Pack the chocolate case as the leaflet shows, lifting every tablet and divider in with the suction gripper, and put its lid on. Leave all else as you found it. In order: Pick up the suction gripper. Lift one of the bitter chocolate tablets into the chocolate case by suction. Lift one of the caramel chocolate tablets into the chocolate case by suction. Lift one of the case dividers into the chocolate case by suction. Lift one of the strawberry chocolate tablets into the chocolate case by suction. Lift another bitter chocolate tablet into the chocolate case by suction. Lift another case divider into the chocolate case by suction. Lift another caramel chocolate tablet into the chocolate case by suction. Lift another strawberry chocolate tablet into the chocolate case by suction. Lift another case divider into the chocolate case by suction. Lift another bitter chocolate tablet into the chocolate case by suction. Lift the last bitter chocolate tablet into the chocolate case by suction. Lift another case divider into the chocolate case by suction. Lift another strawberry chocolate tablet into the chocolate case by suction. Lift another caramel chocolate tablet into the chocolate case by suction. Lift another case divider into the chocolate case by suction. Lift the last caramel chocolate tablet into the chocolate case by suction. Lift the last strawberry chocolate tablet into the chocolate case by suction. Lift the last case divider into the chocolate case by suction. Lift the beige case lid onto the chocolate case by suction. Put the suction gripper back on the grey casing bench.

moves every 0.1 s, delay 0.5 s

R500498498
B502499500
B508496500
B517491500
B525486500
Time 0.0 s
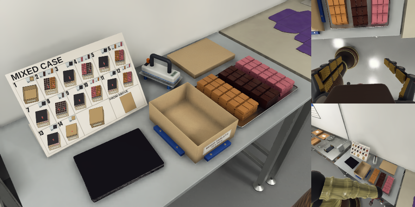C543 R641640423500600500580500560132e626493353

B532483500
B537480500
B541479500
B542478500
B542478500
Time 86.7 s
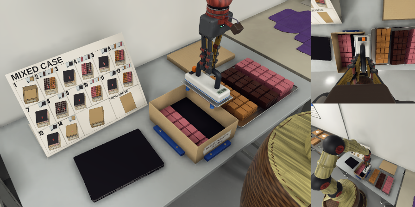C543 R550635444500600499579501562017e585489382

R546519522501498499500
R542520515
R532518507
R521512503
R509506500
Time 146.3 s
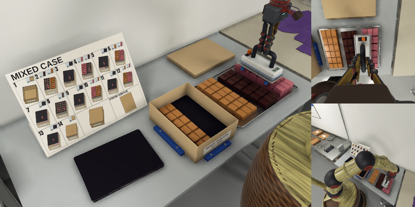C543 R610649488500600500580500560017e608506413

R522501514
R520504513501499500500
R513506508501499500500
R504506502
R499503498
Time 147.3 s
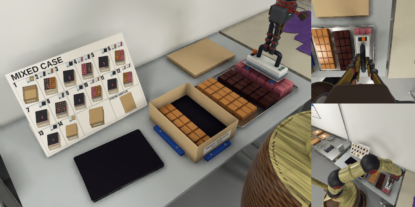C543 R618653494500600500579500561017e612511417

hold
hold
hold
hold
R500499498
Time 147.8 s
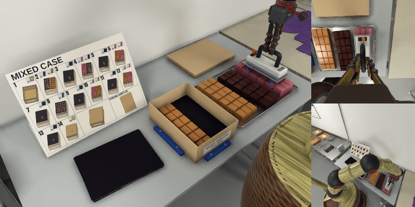C543 R618653494500600500579500562017e612511418

hold
hold
R495499504502500501500
R486500516504500503500
R477503525506500505500
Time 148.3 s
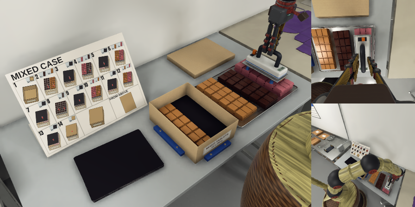C543 R618653494500600500579500562032e612512418

R473506529507500506500
R474508523507500505500
R478507513505500503500
R484507503503500502500
R492508499
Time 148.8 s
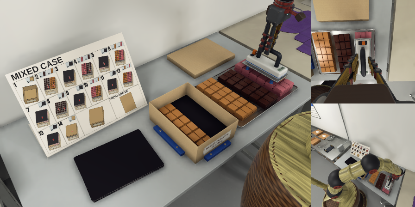C543 R615654498497600503579500562032e612512419

R497507497
R497503495
R494501493
R493501492
R494499494
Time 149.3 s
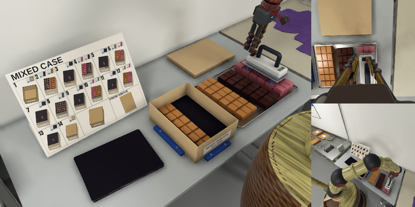C543 R604659506492599511579500562032e608517423

R498494496
R505490501
R514489506
R521490502499500499500
R524491490496500497500
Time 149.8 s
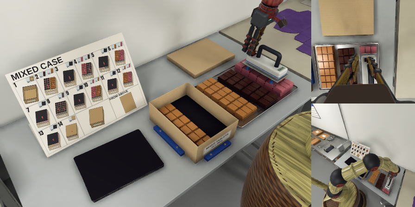C543 R602660505491599512579500561032e607517422

R524490479495500496500
R523490471494500495500
R521491471494500495500
R516493477495500496500
R510496486496500497500
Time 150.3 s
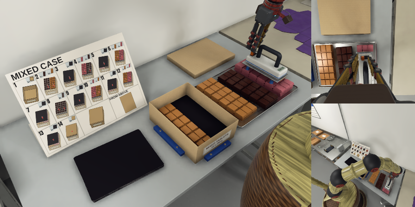C543 R609656505493599509579500562032e610515421

hold
hold
hold
hold
hold
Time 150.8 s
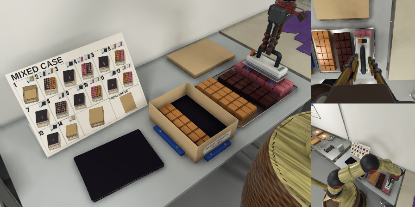C543 R618653494499600501579500562032e613511418

hold
R500498498500500500477
hold
hold
hold
hold
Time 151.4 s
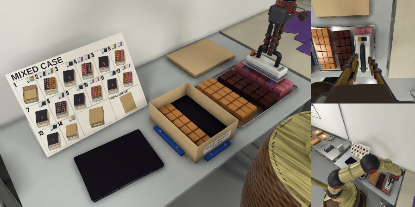C543 R618653494500600500579500562032e612511418

hold
hold
hold
hold
hold
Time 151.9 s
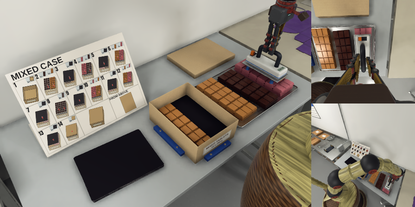C543 R618653494500600500579500562018e612511418

R499493498
R497485497
R489475491
R477467481501500500500
R466468471
R460475466
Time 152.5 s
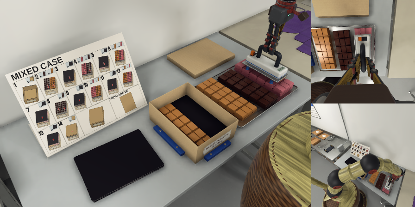C543 R618653494500600500579500561017e612511418

R458483464
R458489464
R458489465
R457489465
R457489464499501500500
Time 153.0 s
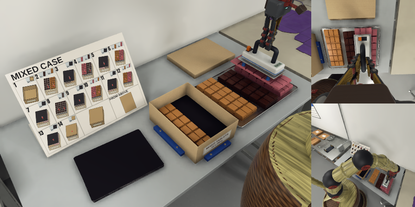C543 R608642486500600501579499561017e608503409

R457490463
R457489463500500501500
R457488463501500502500
R458487462
R459487462501501501500
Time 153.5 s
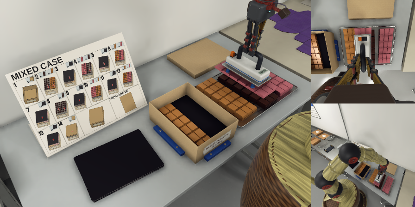C543 R585637466500600500579500561017e597493393

R459488462501500501500
R458488463501500502500
R460489463501500502500
R463491466501500502500
R471495472501500502500
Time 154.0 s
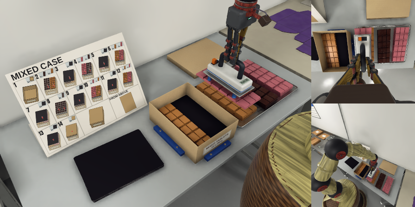C543 R564633447499600502580499560017e591488379

R480499480501500502500
R490500489
R497500495
hold
hold
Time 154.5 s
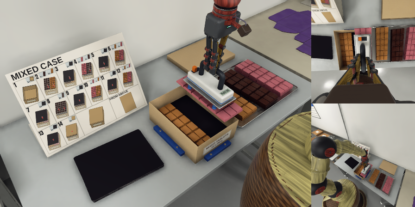C543 R546630431497600504580499560017e588485369

hold
hold
hold
R501497500
R502497501
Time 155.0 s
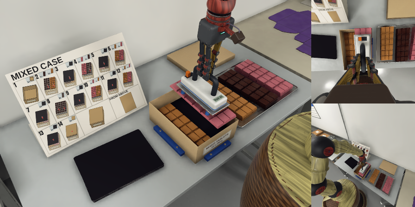C543 R541632427496600505580500560017e587485367

R502498501
R502497501
hold
R502496500
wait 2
R501500499
